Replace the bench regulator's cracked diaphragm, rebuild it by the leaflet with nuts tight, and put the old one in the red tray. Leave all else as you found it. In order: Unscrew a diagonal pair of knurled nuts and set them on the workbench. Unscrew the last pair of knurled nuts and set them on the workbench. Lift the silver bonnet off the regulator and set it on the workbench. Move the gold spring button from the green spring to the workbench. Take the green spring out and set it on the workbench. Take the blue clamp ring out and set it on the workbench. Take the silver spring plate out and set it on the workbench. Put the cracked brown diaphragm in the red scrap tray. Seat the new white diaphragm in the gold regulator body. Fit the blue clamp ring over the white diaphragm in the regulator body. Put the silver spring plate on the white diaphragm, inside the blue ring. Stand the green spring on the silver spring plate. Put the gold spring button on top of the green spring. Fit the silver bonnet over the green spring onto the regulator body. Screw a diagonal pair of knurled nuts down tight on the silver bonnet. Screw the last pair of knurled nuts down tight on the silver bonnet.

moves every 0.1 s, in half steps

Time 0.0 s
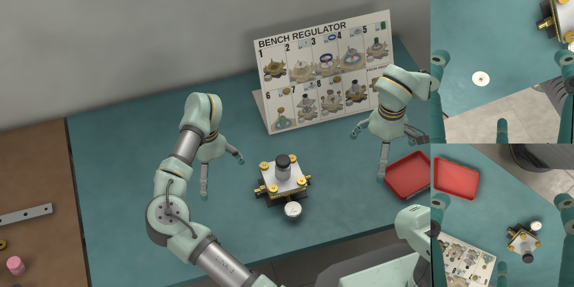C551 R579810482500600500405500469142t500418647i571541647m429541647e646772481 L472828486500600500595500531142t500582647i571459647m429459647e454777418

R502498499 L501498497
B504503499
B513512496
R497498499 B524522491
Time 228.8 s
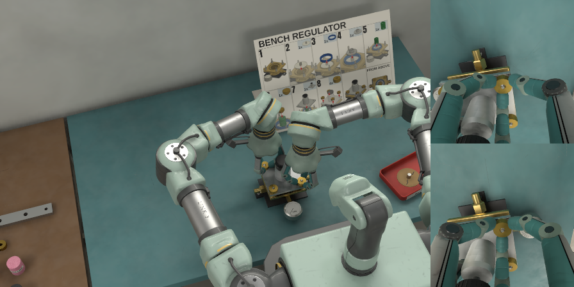C551 R532857495500600500454500411020t500482646i516508645m485509645e601787501 L507857510500600500446500584019t500518645i514490645m485492645e454790464

R501498497500396500500t500498500i502501500m498501500 L502496499502396499500t500502500i502499500m498499500
R501498497500362500500t500501500i500500499m501500500 L501496497500364500500t500499500i499500500m500501500
R499498498500352500500t500501500i500499500m502500500 L501496497500352500500t500499500e502534503
R501498497500364500500t500500501i502501501m500500501 L501498497500364500500t500503501i502500501m499499501
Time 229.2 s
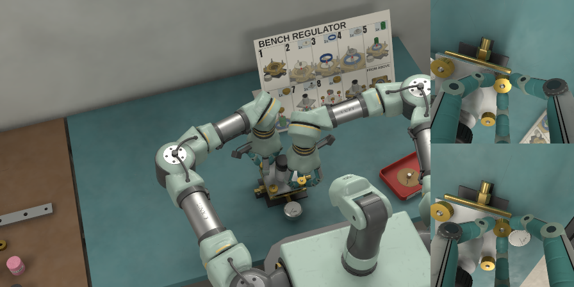C551 R532857495500600500515500401022t500481646i517510645m484509646e601784500 L507857510500600500407500536022t500519645i516490646m483491646e454793464

R502498499500440500500t500502499i495498498m504498498 L501498497500440500500t500498499i496503498m505502498
R501498497500530500500t500508497i489494495m510494495 L501498497500530500500t500493497i489507494m512506494
R502498499500604500500t500510495i486492493m513493493 L501498497500604500500t500488495i485509491m516509491
R502496499500638500500t500506497i491495496m509495495 L501496497500638500500t500492497i488508494m513508493
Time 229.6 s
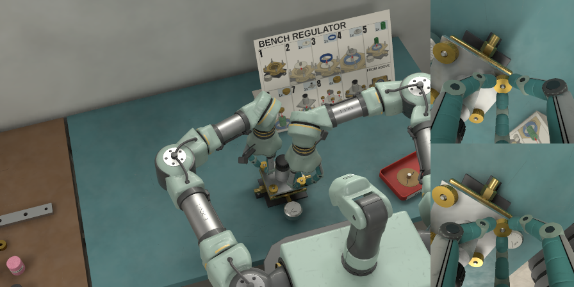C551 R532857495500600500523500403019t500482645i516508645m485508645e601783500 L508857510500600500404500528019t500518645i514491645m485491645e454794464

R502496499500650500500 L499496498500648500500t500494497i491507495m511506494
R501496497500636500500t500505498i493496497m507496497 L499496498500636500500t500495498i493506496m509505496
R501496497500560500500t500502499i497499499m503499499 L499496498500560500500t500498499i497502498m503501498
R501496497500468500500t500499500i501500500m499500500 L499496498501470502500t500501500i501500500m500499500
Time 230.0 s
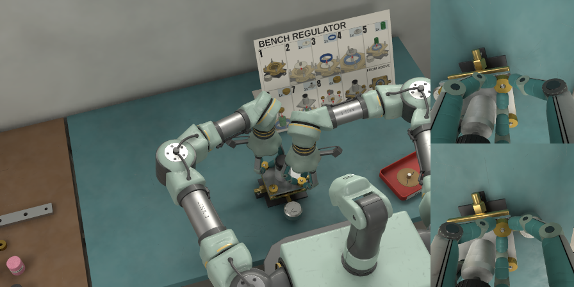C551 R532857495500600500454500411020t500482645i516509645m485508645e601788501 L507857510500600500446500584019t500518645i514491645m485491645e454790464

R501496497500396500500t500498500i501501500m498501500 L501496497501396502500i501499500m499499500
R501498497502362499500t500501500i500500499m501500500 L501498497500362500500t500499500i499501500m501501500
R501498497502352499500t500501500 L501498497502352499500
R501498497500364500500t500500501i502501501m501501501 L501498497502364499500t500502501i501500500m500501500
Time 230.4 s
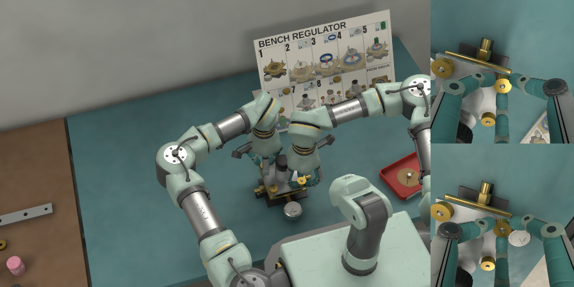C551 R532857495500600500515500401022t500481645i517510645m483509646e601784501 L507857510500600500407500536022t500519645i516490646m484490646e454793464

R501498497500442500500t500502499i496498499m504499498 L501498497500440500500t500497499i493504497m506504497
R502498499500532500500t500508497i489494496m511495495 L501498497500530500500t500492496i487507493m513508493
R502498499500604500500t500509496i487492494m513493493 L501498497500604500500t500491496i488507494
R502498499501638502500t500506497i491495495m510495495 L499496498500638500500t500491496i488508493m514509492e507480503
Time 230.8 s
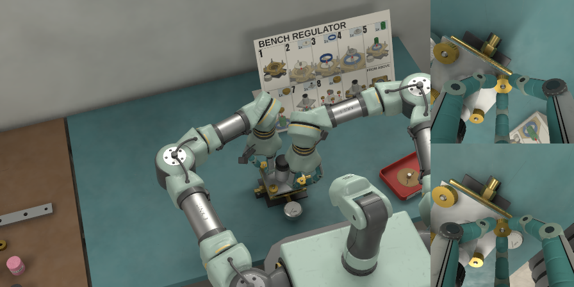C551 R532857495500600500523500403019t500482645i515509645m485508645e601783500 L508857510500600500404500528019t500518645i513491645m485491645e454794464

R502496499501648502500t500506497i490495495m510495495 L499496498500648500500t500495498i493506496m510505495
R502496499500636500500t500505498i492496496m508496496 L500496500500636500500t500496498i494505497m508504496
R502496499500558500500t500502499i497499499m503498499 L502496499500560500500t500499499i498502499m503501499
R501496497500470500500t500499500i501500500m499500500 L502496499500470500500t500501500i501500500m499500500
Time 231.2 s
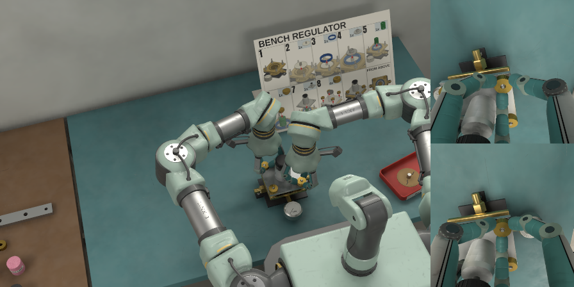C551 R532857495500600500454500411020t500482645i516509645m485508645e601788501 L507857510500600500446500584020t500519645i514491645m484491645e454790464

R501498497500396500500t500498500i502501500m498501500 L502496499501396502500t500501500i501499500m499499500
R501498497500362500500t500499500i500499500m500500499 L501498497501362502500t500499500i498500500m501501500
R501498497500352500500t500501500 L501498497500352500500
R501498497500364500500t500500501i502501501m500501501 L501498497500364500500t500499500i497502499m503502499
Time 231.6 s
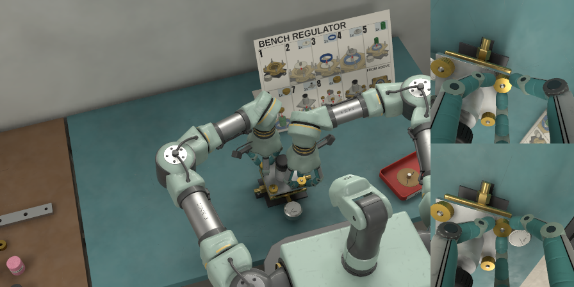C551 R532857495500600500515500401022t500480645i517509645m483509645e601784501 L507857510500600500407500536022t500519645i516490646m484490646e454793464

R501496497500442500500t500502500i496498499m504499499 L501498497500440500500t500495498i490506495m509506495
R501496497500530500500t500507497i489494495m511495495e500498500 L499498498500530500500t500490495i485510491m515510491
R502498499500604500500t500509496i487493493m514493493 L501498497500604500500t500492496i489507493m512509493
R502498499500638500500t500506497i491495495m510495495 L499496498500638500500t500491496i488508493m513509493
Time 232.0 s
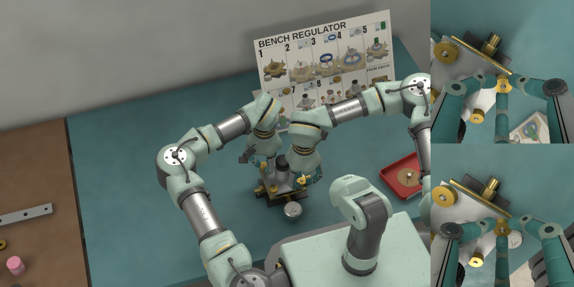C551 R532857495500600500523500403019t500482645i516508645m485509645e601783500 L508857510500600500404500528018t500518644i513491645m485491645e454794464

R502498499500648500500 L499496498500650500500
R502496499500636500500t500505498i493497497m507495497 L499496498500636500500t500493497i491507495m510506495
R502496499500560500500t500502499i497499499m503498499 L500496500502560499500t500498499i497502498m504502498
R501496497500470500500t500499500i500501500m499500500 L500496500502470499500t500501500i501500500m499500500
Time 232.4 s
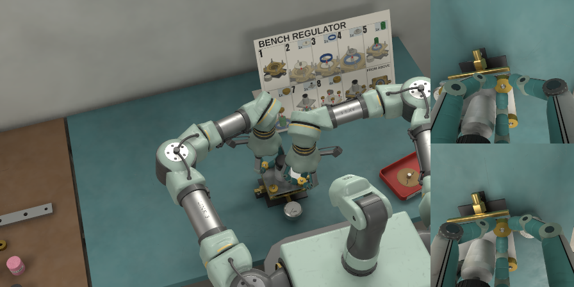C551 R532857495500600500454500411020t500482645i516508645m484509645e601787501 L507857510500600500446500584019t500518644i513491645m485491645e455790464

R501496497500396500500t500498500i502501500m498501500 L502496499502396499500i501500500m499500500
R501498497502362499500t500500499i500499500m501500500 L501498497500362500500t500499500i498501500m501501500e498532501
R501498497502352499500t500501500 L501498497500352500500
R499498498500364500500t500498502i499500501m500500501 L501498497500364500500t500500501i497502499m503502499
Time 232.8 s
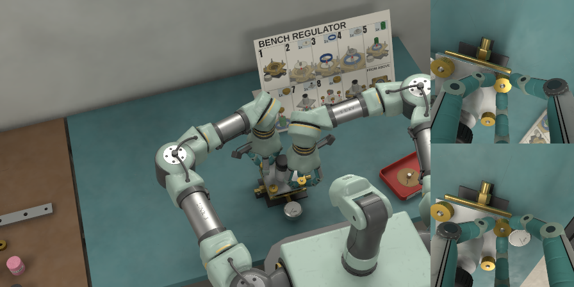C551 R532857495500600500515500401022t500481645i517509646m483509646e601783500 L507857510500600500407500536022t500519645i516490646m484490646e454793464

R501498497500440500500t500502500i496498498m504498498 L501498497500442500500t500495498i490506495m509506495
R502498499500530500500t500507496i489494494m511494494 L501498497500530500500t500490495i485510490m515510491
R502498499501604502500t500510496i487492493m514493493 L499498498500604500500i486508492m514510492
R500496500501636502500t500506497i491495495m510495495 L499496498500634500500
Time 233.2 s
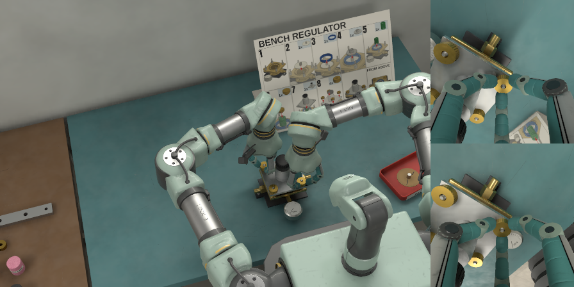C551 R532857495500600500523500403019t500482645i515508645m485509645e601783500 L508857510500600500404500528018t500518644i513491645m486491645e454794464

R502496499500638500500t500505498 L499496498500636500500m513509493
R502496499500624500500t500506497i489495494m511493494 L500496500501624502500
R502496499500586500500t500508496i487494493m512492493 L500496500501586502500i488509493
Rt500506497i489495495m511493494 L500496500501548502500
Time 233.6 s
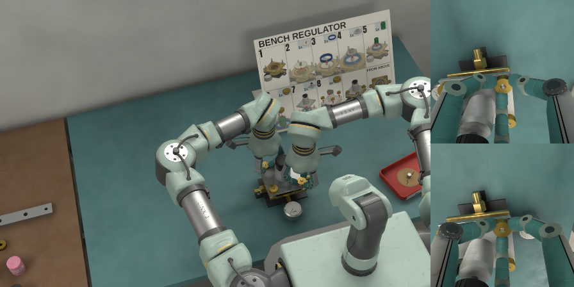C551 R532857495500600500456500410019t500483645i515509645m485509645e601787501 L507857510500600500444500583018t500518644i513491645m486491645e454790464

Rt500505498i491496496m509494496
Ri490495495m510493495
Rt500507497i488495494m511491494
Rt500509496i486494493m513490492
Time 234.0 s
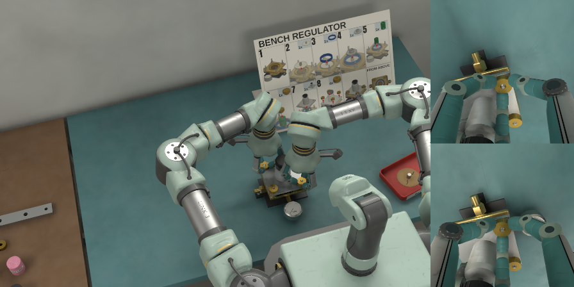C551 R532857495500600501449501414019t500482645i516508645m485509645e601787501 L507857510500600500451500587018t500518644i513491645m485492645e455789464

R502496499500492500500t500504498i493497497m506495497 L502496499502492499500t500496498i494505496m507504496
R502498499500478500500t500499500i500500501m500501500 L502496499502478499500t500499500i499500500m501500500
R502498499500446500500t500498500i501501500m499501500 L502496499502446499500t500501500i501499500m499499500
R501498497500408500500t500498500i502501500m498501500 L502498499500408500500t500502500i501499500m498500500
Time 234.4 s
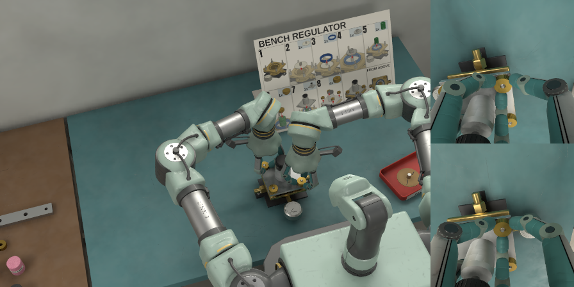C551 R532857495500600501464501407023t500481645i517510646m484510646e601787501 L507857510500600500437500578022t500520645i515490645m484489646e454790464

R501498497500376500500t500501500i499499499m501499500 L502498499500376500500t500502502i505500501m497500501
R501498497500358500500t500498501i499499500m500499500 L501498497500356500500t500503502i502501501m499501501
R501498497500372500500t500504499i492495497m507496497 L501498497500370500500t500496499i493505497m507504497e502532503
R501498497500406500500t500509496i486492493m513493493 L501498497500406500500t500489495i485509492m515509492
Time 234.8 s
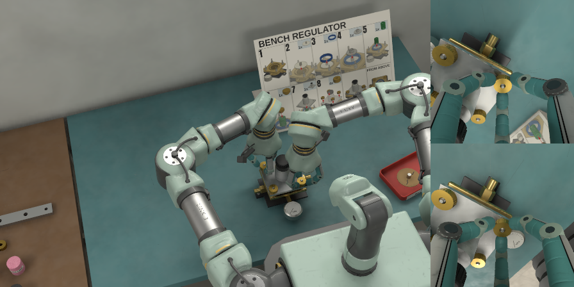C551 R532857495500600500534500406020t500482645i516509645m484508645e601783500 L508857510500600500401500517021t500520645i515491645m485491646e454794464

R501498497500470500500t500511495i484491492m516492492 L501498497500470500500t500487494i483510491m517510491
R502496499500544500500t500505498i491493495m511497495 L499496498500544500500
R500496500500602500500 L499496498500602500500i485508492m514510492
R500496500500636500500 L499496498500636500500t500494498i490505496m509506496
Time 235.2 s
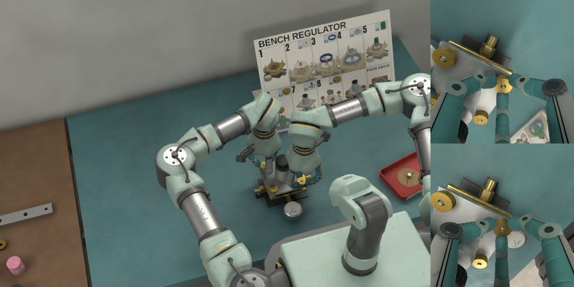C551 R532857495500600500513500401019t500482645i516507645m485509645e601783500 L508857510500600500407500537018t500518645i513491645m485492645e454794464

R502496499500636500500t500506497i489495495 L499496498501636502500t500493497i490507494m512506494
R502498499500616500500t500505498i489498495m508494496 L500496500501618502500t500491496i489510493m514507492
R501498497500584500500m507491496 L500498500500584500500t500490495i488512491m517507491
Ri488501496m506490496 L500496500500550500500m517506491
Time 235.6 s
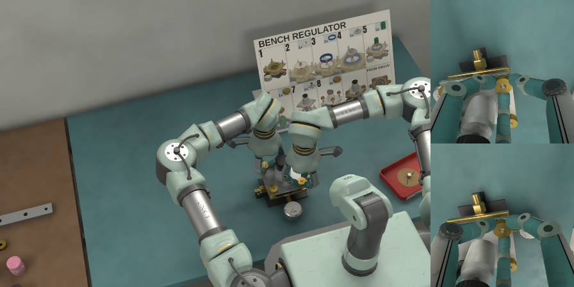C551 R533857495500600500454500411019t500482645i516504645m487511645e601787501 L507857510500600500445500584018t500518645i512489645m484494645e454790464

R499496498500522500500t500506498i487502496m507488495 Li489514492m517505492
Rt500507496i485502494m508487493 Li490515492m518504491
Rt500509496i484501493m510486492
Ri483500492m511485491
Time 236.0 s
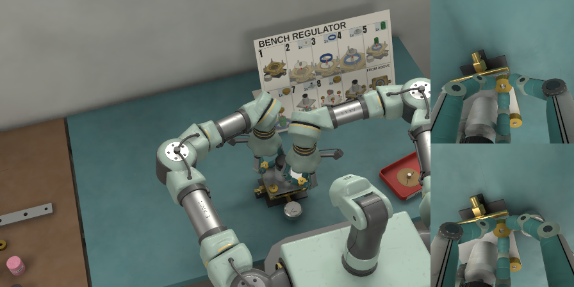C551 R533857495500600500449500414018t500483645i515505645m486510645e602788501 L507857510500600500451500587018t500518645i512489645m484494645e455790464

R499496498500496500500t500507497i487500495m509489494 L502496499502498499500t500492497i492512494m513504494
R499496498500484500500t500502499i496500498m503496498 L502496499502484499500t500497499i497504498m505501498
R499496498501464502500t500499500i501500500m499501500 L502496499502464499500t500501500i501500500m499500500
R499498498501426502500t500498500i502501500m498501500 L500498500500426500500t500502500i502499500m498499500
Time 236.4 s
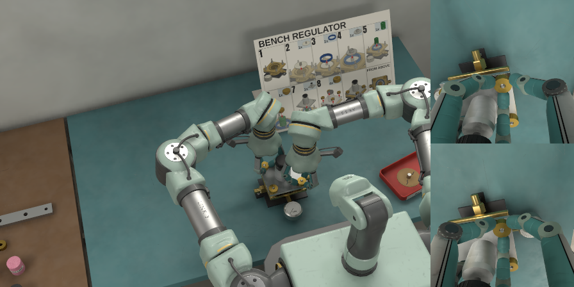C551 R533857495500600500458500409021t500481645i517506645m485511645e602787501 L508857510500600500442500581021t500520645i514488645m483492646e454790464

R499498498502390499500t500501500i499500500m501500500 L502498499500390500500t500499500i499500500m501501500
R499498498502364499500 L501498497500364500500
R499498498502360499500t500501500i496501499m502497499 L501498497500360500500t500499501i504502501m499497501
R501498497500388500500t500505498i489495495m509493495 L499498496500388500500i499504499m503499499
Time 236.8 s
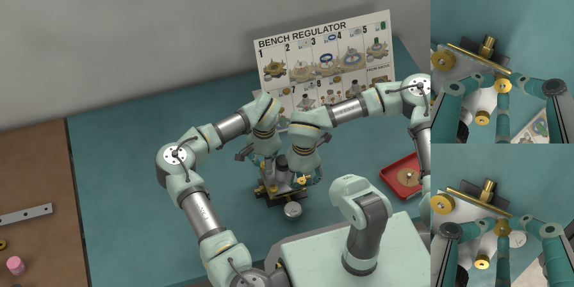C551 R532857495500600500527500404021t500481645i516510645m485510645e601784500 L507857510500600500403500524023t500520646i516489646m483491646e454793464

Rt500510495i484489491m514490492 L501498497t500494497i491507495m509504495
R500498500500508500500i486487491m514493493 L499498498500510500500t500489494i484510491m516509491
R499496498500574500500t500510495i488487492m514495493 L499498498500576500500t500491495i487508493m513508493
R499496498500622500500i489487492m515495493 L499496498500624500500t500494497i491505495m509506495
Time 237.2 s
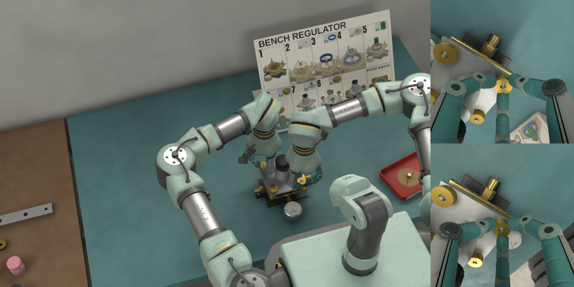C551 R533857495500600500524500403018t500482645i515508645m487510645e601783500 L508857510500600500404500529019t500518645i513490645m484493645e454794464

R500496500500642500500m513494493 L500496500500640500500t500493497i491507495m511505495
R500498500500630500500i486490492 L500496500500628500500t500491496i491510494m515504493
R502496499500602500500t500506497i490495495m504494497 L501496497500600500500t500495498i495507497m509501497
R502496499500552500500t500502500i496500499m500496500 L501496497500552500500t500499499i499504499m503498499
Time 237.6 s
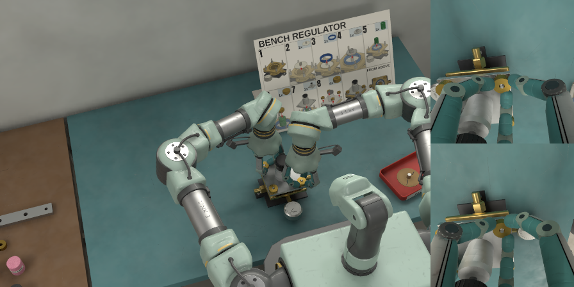C551 R533857495500600500458500409019t500482645i517502644m491515644e601787501 L508857510500600500442500582019t500518645i511486645m483498644e455790464

R499496498501508502500t500499500i500504500m498498500 L499496496502508499500t500502500i502502500m499496500
R499496498501476502500t500497500i502505501m497498500e499488498 L499496496500476500500t500503500i504502500m498495501
R500498500500464500500t500497500i503505501m496499500 L499496498500464500500t500503500i504501500m498496500
R500494500500470500500i502503500m497498500 L501494497500470500500m498498500
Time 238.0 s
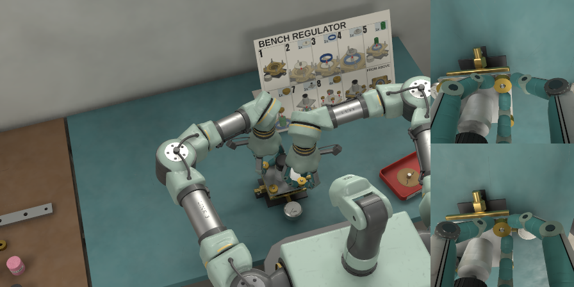C551 R532857495500600500467500406025t500479645i519507645m487515645e601786501 L507857510500600500435500576025t500521645i515488645m481493645e454790464

R500490500m497498500 L501490497t500501500
R501482497500492500500 L501482497t500501501i503499501m498498501
R504474495t500497500i504502500m495501500 L499472498500496500500t500504501i507498501m496495501
R510470490t500496501i504504501m494501501 L489466498t500505501i507499501
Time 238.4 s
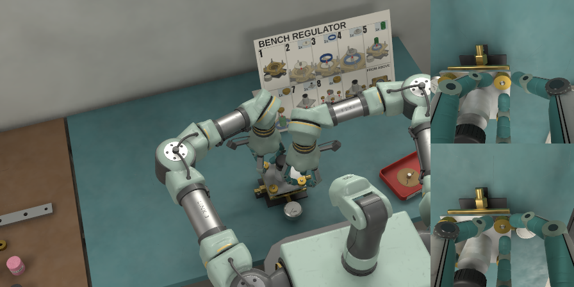C551 R532855495500600500472500404029t500477645i521508645m483514645e601784500 L507854510500600500431500572032t500524646i520486646m478490646e454789464

R523468487t500495501i504505501m492501501 L475458495t500505501i506499501m497495501
R537462484t500494501i504506501m492501502 L459448480t500505501i505498501m496496501
R550454485500498500500t500494501i504504501 L450436459t500505500i505498500
R562444484t500494501i505504501m494502501 L448428436t500505500i505497500m495497500e438464456
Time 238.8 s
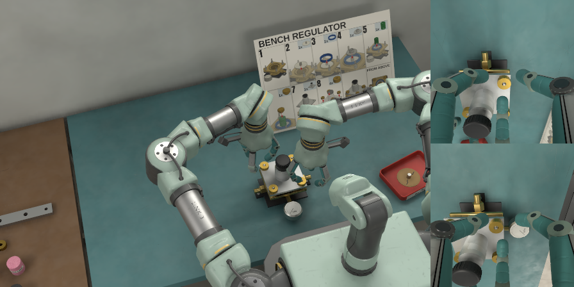C551 R538849494500600500472500404043t500470647i526514646m475515647e606780500 L501846507500600500431500572044t500531647i526485647m474485647e450784461

R570436488t500496500 L451426419t500503500i503499500m497498500
R575434492t500495500i505503500m494503500 L457430406500498500500t500505500i505498500m495497500
R575432496t500497500i503502500m497502500 L462434400
R573436500t500494500i505503500m495503500 L465440397t500506500i505497500m495497500
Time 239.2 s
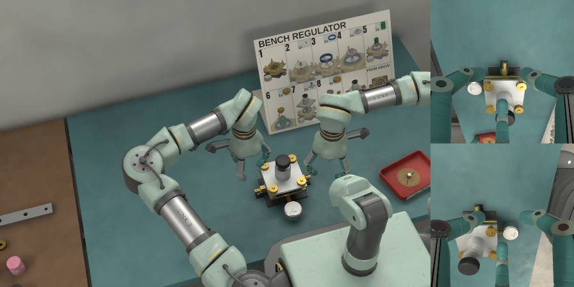C551 R550839493499600500473500404054t500465647i531517647m470518647e618774496 L494836492500600501430500571055t500536647i531483647m469482647e439778452

R567442502t500497500i503502500 L468448398t500503500m497498500
R560452502t500494500i505503500m495503500 L473462404t500505500i505497500m496497500
R548462503500498500500t500497500i503502500 L478474416m497498500
R537476504t500493500i506504500m494503500 L485490440t500506500i506497500m494497500
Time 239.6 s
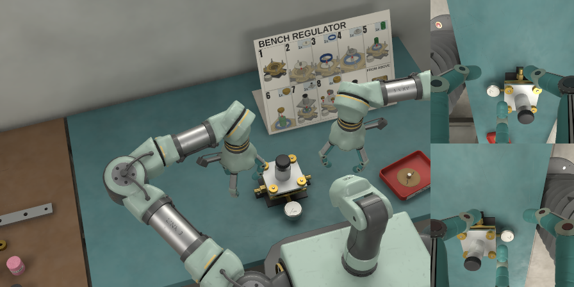C551 R559831493499600500473500404065t500459647i535520647m465520647e629770492 L490830478500600501430500571066t500541647i535480647m465480647e430775442

R524488503t500495500 L490502461498498501500
R513496501 Li503498500
L500504490
hold
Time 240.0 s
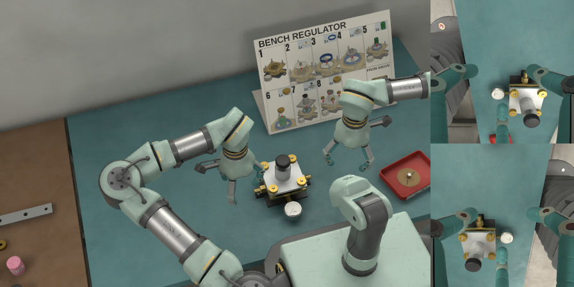C551 R561831494499600500474500404074t500455647i539523647m461522647e632769491 L489831475500600500429500571074t500545647i539478647m461478647e428775440

hold
hold
hold
hold
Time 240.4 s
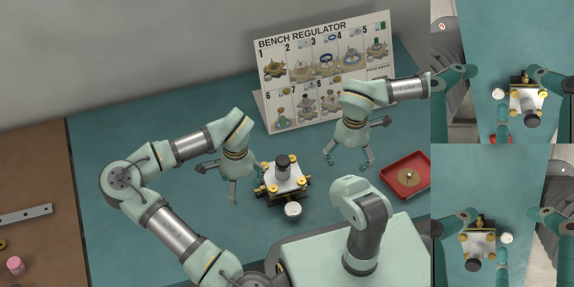C551 R561831494499600500473500404074t500455647i539523647m461522647e632769491 L489831474500600500429500571074t500545647i539477647m461478647e428775440

hold
hold
hold
hold
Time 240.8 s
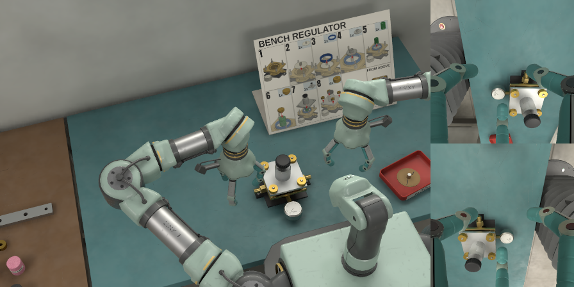C551 R561831494499600500473500404074t500455647i539523647m461522647e632769491 L489831474500600500429500571074t500545647i539477647m461478647e428775440

done
